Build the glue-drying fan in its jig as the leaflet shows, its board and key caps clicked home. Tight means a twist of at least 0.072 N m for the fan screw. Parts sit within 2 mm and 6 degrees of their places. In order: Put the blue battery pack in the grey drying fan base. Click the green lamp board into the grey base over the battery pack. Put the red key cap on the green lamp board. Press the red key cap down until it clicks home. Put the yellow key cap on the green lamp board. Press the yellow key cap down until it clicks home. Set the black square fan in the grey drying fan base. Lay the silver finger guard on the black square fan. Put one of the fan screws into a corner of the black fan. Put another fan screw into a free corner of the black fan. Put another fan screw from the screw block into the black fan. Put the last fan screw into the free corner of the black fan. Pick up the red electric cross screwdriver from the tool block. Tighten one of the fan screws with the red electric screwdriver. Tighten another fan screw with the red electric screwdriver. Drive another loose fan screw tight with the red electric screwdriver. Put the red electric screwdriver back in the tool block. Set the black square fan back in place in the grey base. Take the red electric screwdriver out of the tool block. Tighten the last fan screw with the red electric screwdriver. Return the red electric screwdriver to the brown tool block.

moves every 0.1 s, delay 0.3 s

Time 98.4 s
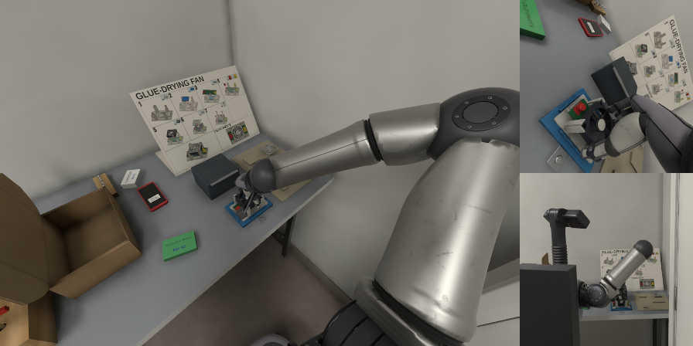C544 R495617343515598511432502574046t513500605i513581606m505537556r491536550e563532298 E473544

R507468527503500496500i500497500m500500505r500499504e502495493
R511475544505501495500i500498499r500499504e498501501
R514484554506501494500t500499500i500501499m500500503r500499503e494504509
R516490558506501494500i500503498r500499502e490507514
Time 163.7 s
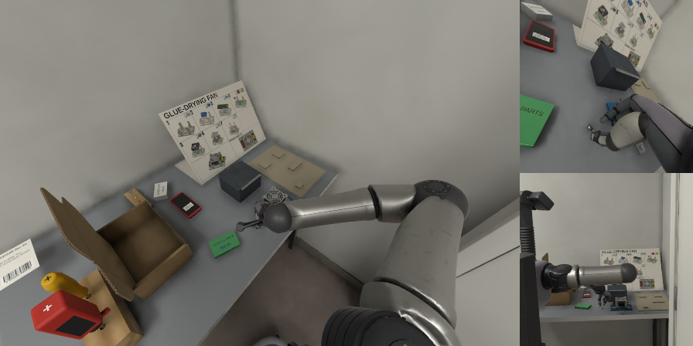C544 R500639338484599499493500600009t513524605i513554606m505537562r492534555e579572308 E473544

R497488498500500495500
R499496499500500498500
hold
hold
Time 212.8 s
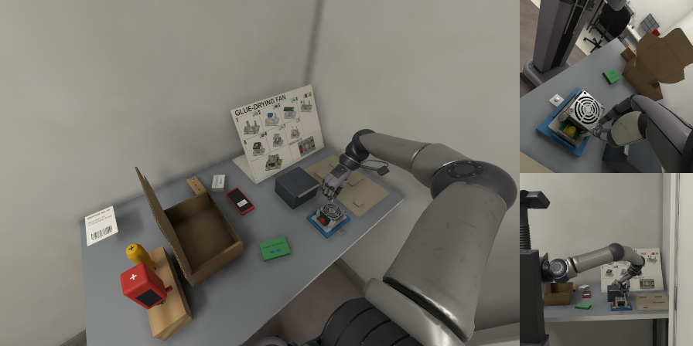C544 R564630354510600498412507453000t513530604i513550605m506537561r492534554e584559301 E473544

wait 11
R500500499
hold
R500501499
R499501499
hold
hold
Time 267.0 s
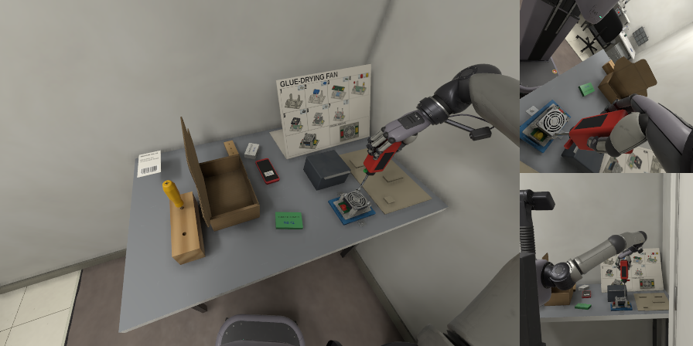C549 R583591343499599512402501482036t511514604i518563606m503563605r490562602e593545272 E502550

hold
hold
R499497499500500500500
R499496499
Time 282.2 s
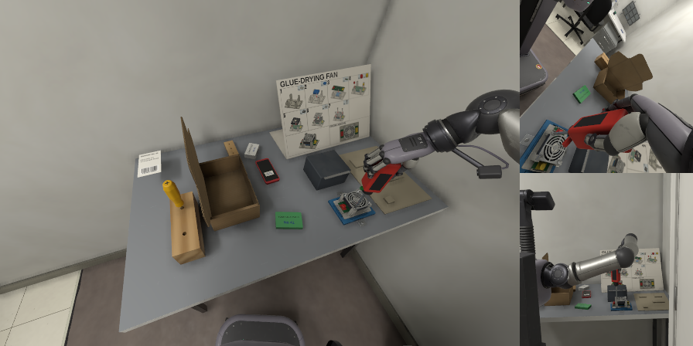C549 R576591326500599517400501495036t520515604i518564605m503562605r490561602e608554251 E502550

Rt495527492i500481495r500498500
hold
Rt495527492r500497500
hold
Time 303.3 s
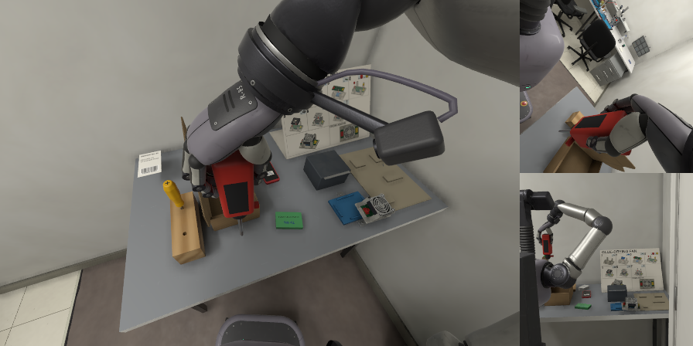C549 R490547286502599515403506475037t514514605i518563605m504563606r490562601e575521264 E502550

R439516531500497500500
R442521530501497500500
R448528527501497500500
R462542520
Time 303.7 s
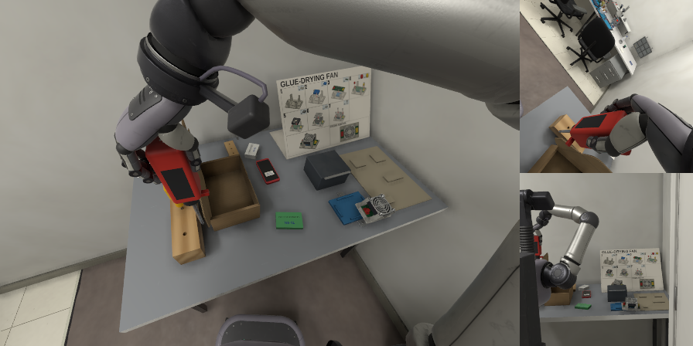C549 R470552296503599514405507471037t514514605i518563605m504563606r490562601e555519274 E502550

R477553513501499500500
R491557506
R498553503
R501543501
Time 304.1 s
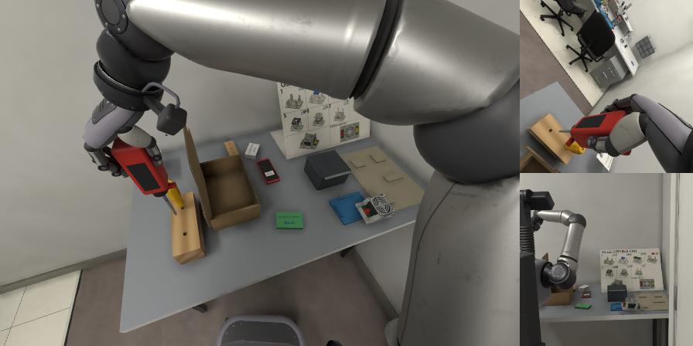C549 R453563304503599514405507468037t514514605i518563605m504563606r490562601e542523281 E502550

R501532500
R501519499t500529492r501495499
hold
hold
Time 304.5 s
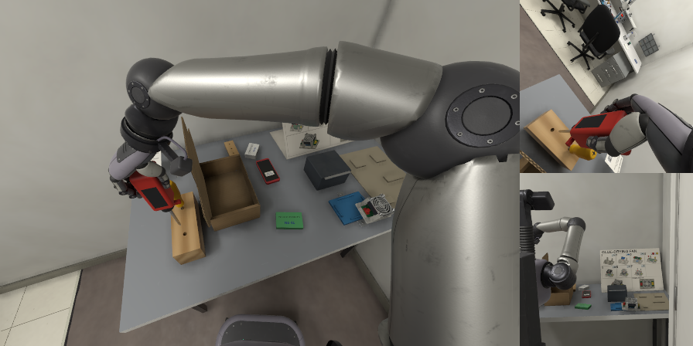C549 R452580305503599515405508468037t514514605i518563605m504563606r490562601e541527284 E502550

R500499499
hold
hold
hold
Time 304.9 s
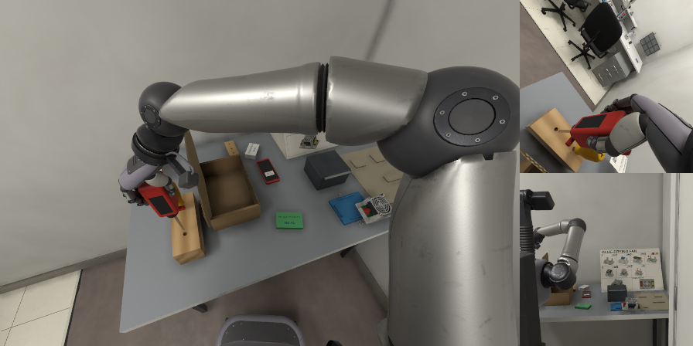C549 R452584305503599515405507468037t514514605i518563605m504563606r490562601e541527285 E502550

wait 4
R500499498
R500500496
R500501496
R499500496499500499500
hold
R499500498
R500504498
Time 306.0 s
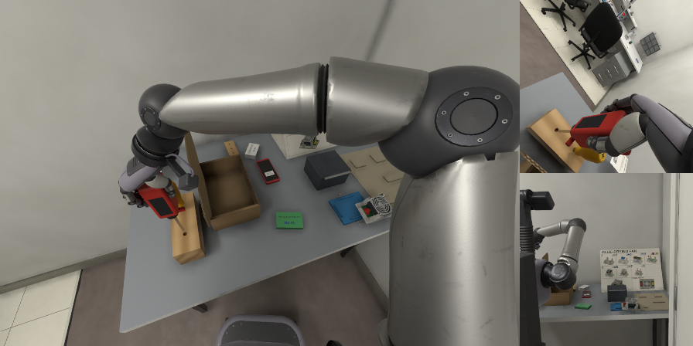C549 R452584304503599515405507468037t514514605i518563605m504563606r490562601e541527285 E502550

R500509499
R500516499
R500522499
R500526499
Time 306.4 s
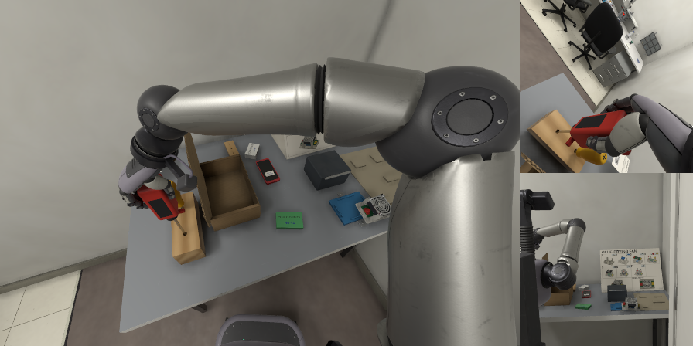C549 R452585304504599514406508468037t514514605i518563605m504563606r490562601e541527285 E502550

R500527499
R500525499t499529491
R500523499
R500518499
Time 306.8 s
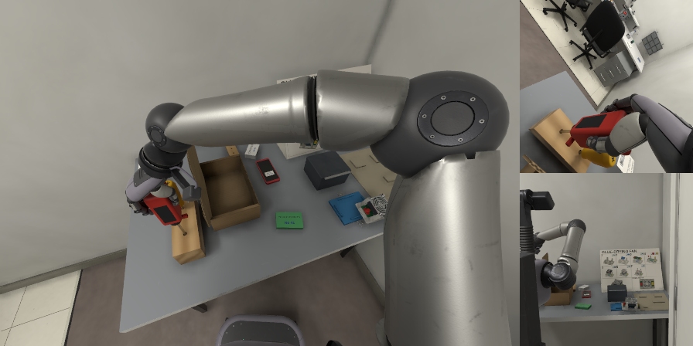C549 R452593304504599514406508468037t514514605i518563605m504563606r490562601e540529287 E502550

R500513499
R500507499
hold
hold
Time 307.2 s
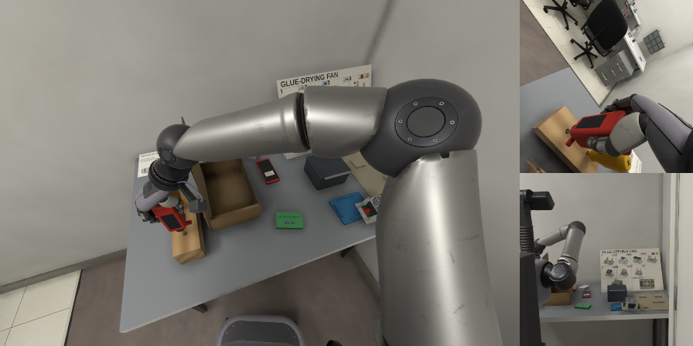C549 R452601304504599514406508468037t513514605i518563605m504563606r490562601e539531288 E502550

hold
R500500499t500522495i499488498m500493498r500496499
Rt500508499i500496499m500498499r500499500
Rt500499500i500501500m500501500r500501500
Rt500498500i500502500m500502500r500502500
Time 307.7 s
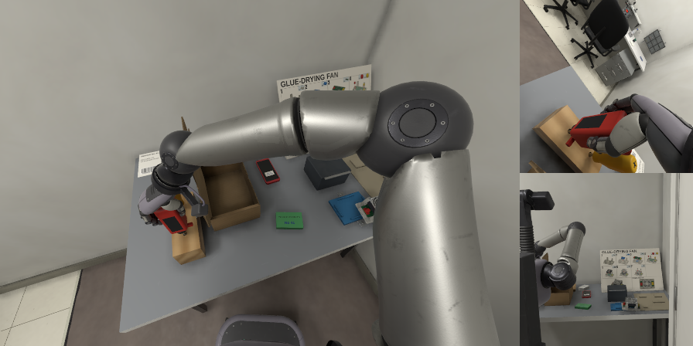C549 R452603304504599514406508468037t513514605i518563605m504563606r490562601e539532289 E502550

Rt500497500i500503500m500503500r500503500
R500498500t500497500i500504500m500504500r500504500
R500496500t500490500i500511500m500511500r500512501
R500492500t500490500i500511500m500511500r500512501
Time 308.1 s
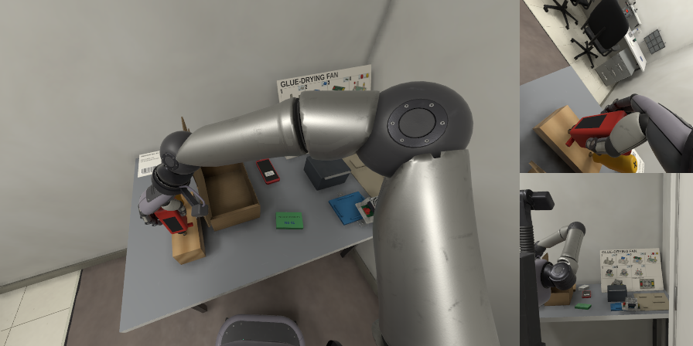C549 R452603304504599514406508468041t513511605i518565606m503565606r490564601e538532289 E502550

R500485499t500493500r499508500
R499478499t500498500
R499469499
R499462499
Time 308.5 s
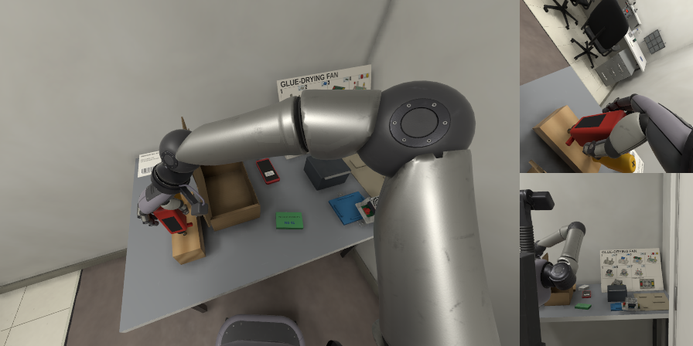C549 R452601304504599514406508468061t513502605i518576606m503576606r490576602e539531288 E502550

R500460500
R500462500
R500469500i499500500
R500478499
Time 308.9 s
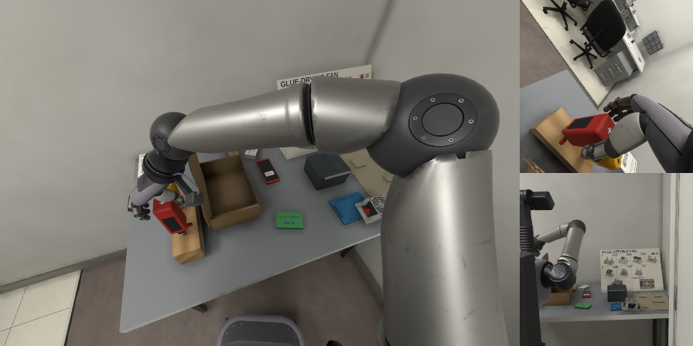C549 R452591304504599514406508468064t513501605i518577605m503577606r489577602e540528285 E502550

R499487499
hold
hold
hold
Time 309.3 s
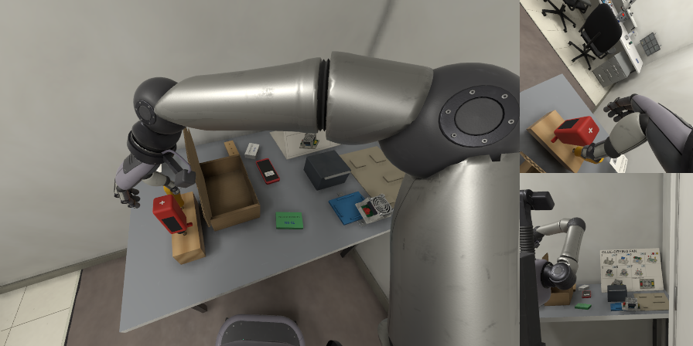C549 R452581304504599514406508468064t513501605i517578605m503577606r489577602e541526283 E502550

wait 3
R500500500
hold
hold
R500500500m500499500
Rt500497500i499503500m500489498r500494500
Rt499493500i497508500m500470485r501474492
R500500499t500490499i496510499m501465469r502459472
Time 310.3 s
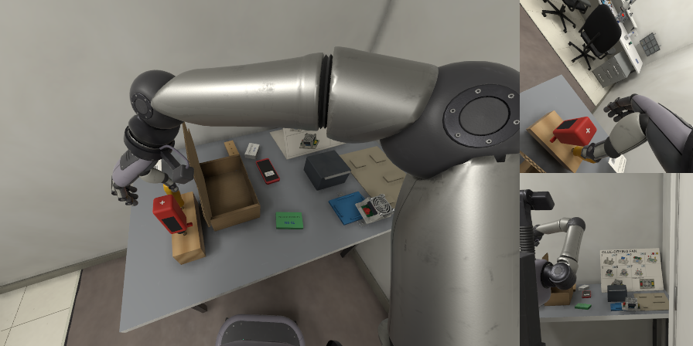C549 R452580304504599514406508468064t513501605i517578605m503577606r489577602e541526283 E502550

Rt500492498i497507498m502474461r502466458
hold
Rm501497488
Rm500499497r500499494
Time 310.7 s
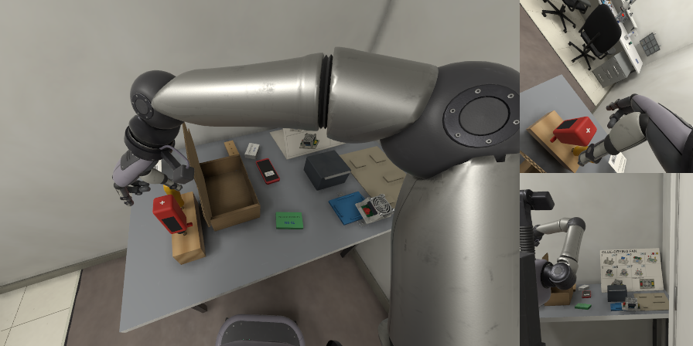C549 R452580304504599514406508468059t513492604i514587604m504540575r491536575e541526283 E502550

Rr500501496
Rr500501497
R501499500t500507502i499493502
R511498502499503501500t500509502i499491502m500500499
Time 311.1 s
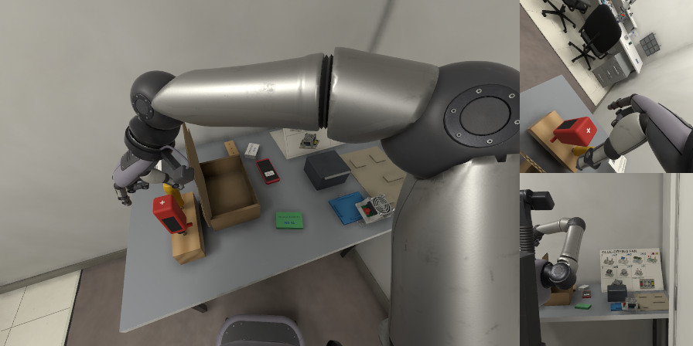C549 R452580304504599514406508468060t513490603i513589604m505537563r492533557e541526283 E502550

R524496504498507502500t500506501i500494501
R542500507496512503500t500506501i500494501
R556506510495515503500t500500499i500501500
R564511511494518503500t500499500
